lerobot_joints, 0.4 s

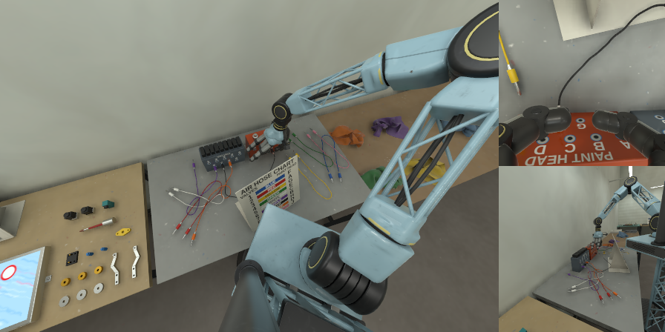R joints 11 44 56 122 -46 44 -56, 480 309 129, -11 3 -99, -66 75 10, 22, tips 0 -24 158, 30 125 157, 0 22 160, -30 125 157. Torso joints 585. Camera -2 229 867, 42 19 -89, 40 -92 0
{"j1.pos": 10.7, "j2.pos": 44.4, "j3.pos": 55.9, "j4.pos": 122.1, "j5.pos": -46.3, "j6.pos": 44.1, "j7.pos": -56.2, "grip.pos": 15, "thumb_x.pos": 0.0, "thumb_y.pos": -24.1, "thumb_z.pos": 158.2, "index_x.pos": 30.3, "index_y.pos": 124.6, "index_z.pos": 157.1, "middle_x.pos": 0.0, "middle_y.pos": 21.7, "middle_z.pos": 160.0, "ring_x.pos": -30.3, "ring_y.pos": 124.6, "ring_z.pos": 156.6, "t1.pos": 585.1}

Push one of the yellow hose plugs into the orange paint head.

{"j1.pos": 15.1, "j2.pos": 45.6, "j3.pos": 47.5, "j4.pos": 123.4, "j5.pos": -54.7, "j6.pos": 37.3, "j7.pos": -57.2, "grip.pos": 15, "thumb_x.pos": 0.0, "thumb_y.pos": -23.9, "thumb_z.pos": 158.7, "index_x.pos": 30.3, "index_y.pos": 124.1, "index_z.pos": 157.3, "middle_x.pos": 0.0, "middle_y.pos": 21.7, "middle_z.pos": 159.9, "ring_x.pos": -30.3, "ring_y.pos": 124.0, "ring_z.pos": 157.4, "t1.pos": 584.8}
